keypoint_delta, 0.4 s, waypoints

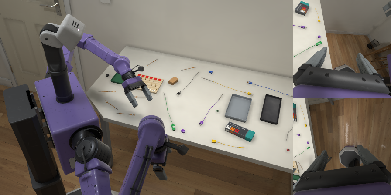R 63 816 607, 24 96 15, -20 20 -96, 94. L -21 897 1033, 49 57 -66, -67 -24 -70, 94. Base. Camera 1078, 0 65 76, 100 0 0

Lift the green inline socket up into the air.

R501503508501502495499500504 L501498500500506505497499497 B499500500
